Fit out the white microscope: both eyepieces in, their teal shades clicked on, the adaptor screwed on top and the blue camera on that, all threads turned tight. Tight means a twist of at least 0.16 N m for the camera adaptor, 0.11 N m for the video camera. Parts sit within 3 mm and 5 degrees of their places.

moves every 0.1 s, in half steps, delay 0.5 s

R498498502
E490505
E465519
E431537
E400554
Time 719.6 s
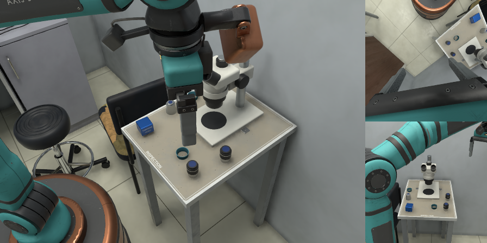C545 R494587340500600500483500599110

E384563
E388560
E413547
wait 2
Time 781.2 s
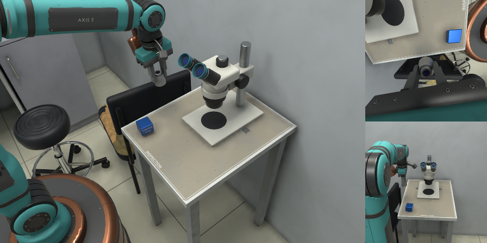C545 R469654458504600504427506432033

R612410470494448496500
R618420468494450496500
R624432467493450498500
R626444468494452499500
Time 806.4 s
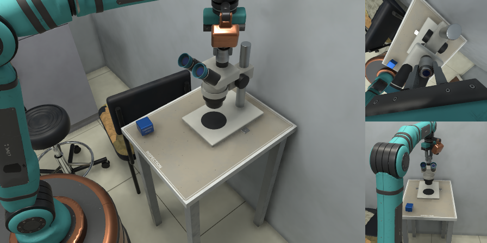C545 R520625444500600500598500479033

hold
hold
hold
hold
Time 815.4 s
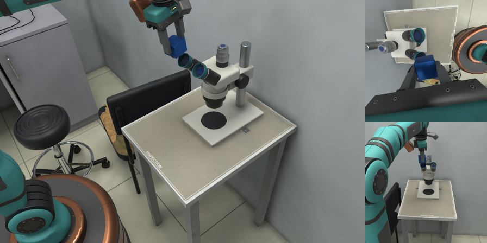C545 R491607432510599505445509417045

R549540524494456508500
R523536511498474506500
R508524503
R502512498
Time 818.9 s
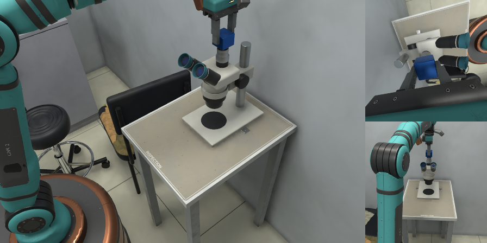C545 R520614444500600500410500456045

R496500497500652500500
R497500497500654500500
R497500497500654500500
R496500498500654500500
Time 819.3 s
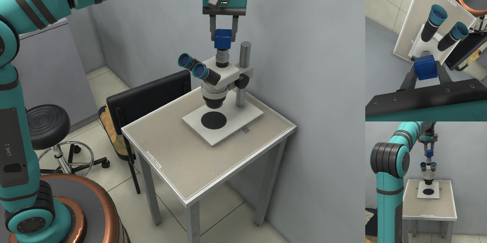C545 R520614444500600500407500537045

R496500499500652500500
R498500498500652500500
R498500498500652500500
R497500499500654500500
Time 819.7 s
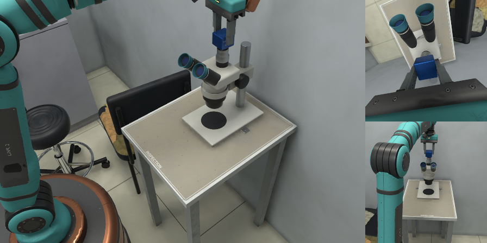C545 R520614444500600500464500593045

R497500499500654500500
R499500499500654500500
R498500499500652500500
R498500499500652500500
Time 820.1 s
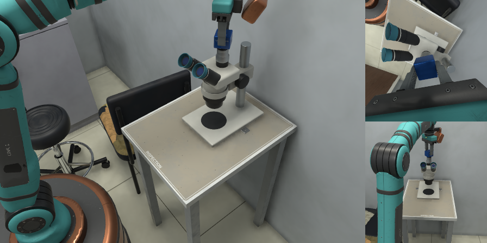C545 R520614444500600500544500590045

R498500498500652500500
R498500498500652500500
R498500499500644500500
R499500498500606500500
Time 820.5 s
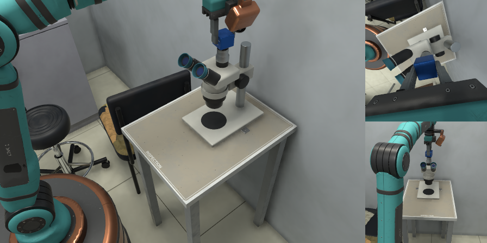C545 R520614444500600500593500537045

R499500498500562500500
hold
hold
hold
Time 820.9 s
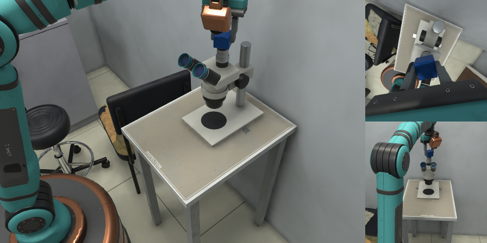C545 R520614444500600500585500448045

hold
R498496499
hold
hold
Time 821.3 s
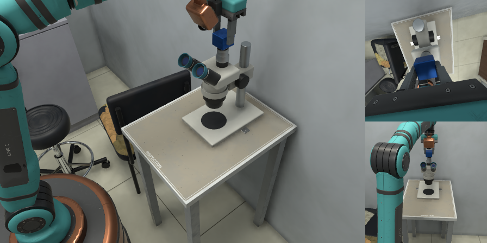C545 R520614444500600500561500421045

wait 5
R498498499500500500527
R498500499500498500500
hold
R500500497500490500500
R498498496500456500500
R497498498500416500500
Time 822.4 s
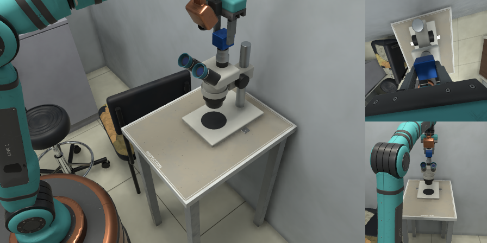C545 R520614444500600500561500421049

R497498497500380500500
R497498500500364500500
R499498498500358500500
R497498499500356500500
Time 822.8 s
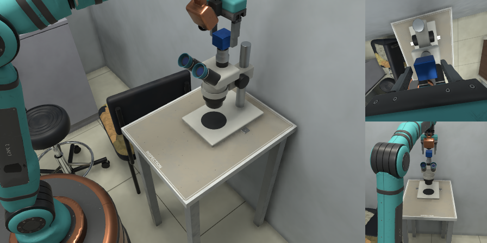C545 R520614444500600500565500424072

R498498498500356500500
R498496498500356500500
R498496498500358500500
R499496497500358500500
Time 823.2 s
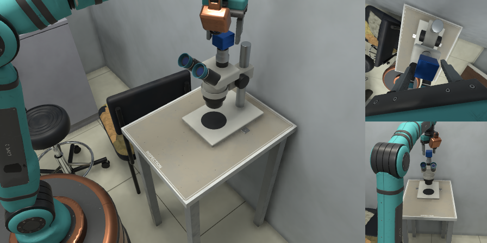C545 R520614444500600500598500482072

R497498498500356500500
R497498497501356499500
R498498497502356499500
R499496496502356499500
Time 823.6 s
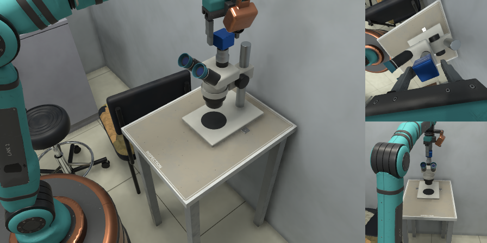C545 R520614444500600500582501557072

R498496498500356500500
R498498498500356500500
R498498500500356500500
R499498497500358500500
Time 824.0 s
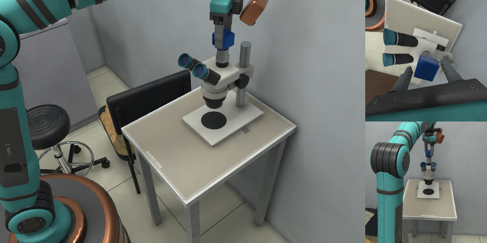C545 R520614444500600499527501596072

R498496499500358500500
R499496499500358500500
R499498498501356502500
R499498498501356502500
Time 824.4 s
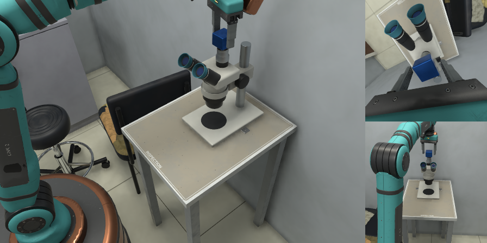C545 R520614444500600500443501582072

R500498498500356502500
R498498498500364500500
R497496497500400500500
R496498498500442500500
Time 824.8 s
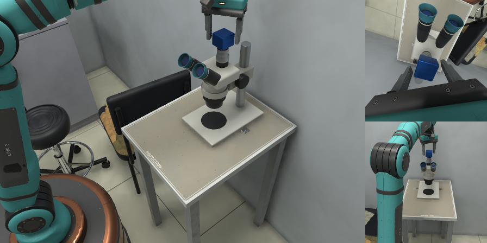C545 R520614444500600500402501518072

hold
R498498499
hold
hold
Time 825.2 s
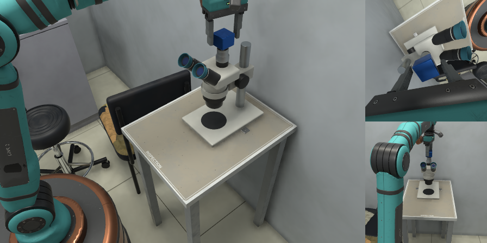C545 R520614444500600500415500447072

R500496497500500500461
hold
hold
hold
hold
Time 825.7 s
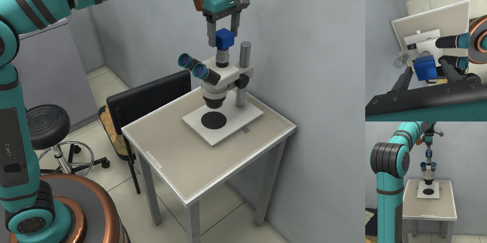C545 R520614444500600500421500439072

hold
R497498498500524500500
R497498498500566500500
R497498498500606500500
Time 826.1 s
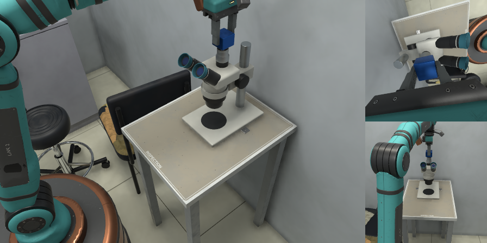C545 R520614444500600500421500439045

R498498499500632500500
R498498499500640500500
R498498498500644498500
R498498498500644498500
R498498498500644498500
R499498498499644498500
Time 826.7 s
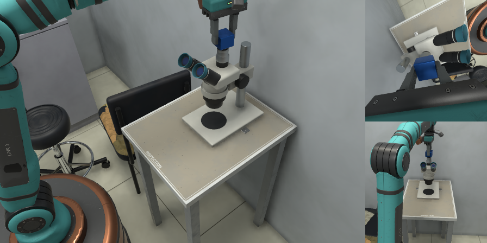C545 R520614444500600500405500470045

R499498498499644498500
R499498499499644499500
R498498499498644499500
R499498497498644499500
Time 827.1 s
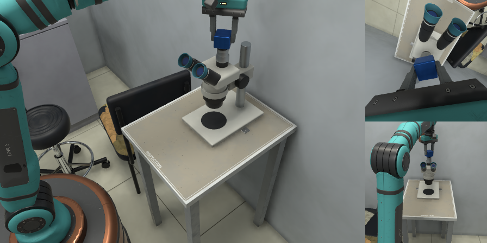C545 R520614444500600500407500537045

R498498498498644500500
R498498498498644500500
R498498498498642500500
R499498496500642500500
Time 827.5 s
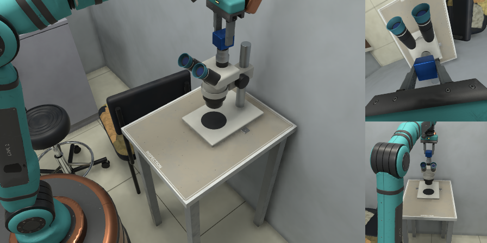C545 R520614444500600500460500592045

R498498497500644500500
R497498497500644500500
R500498497497644500500
R499498497499644502500
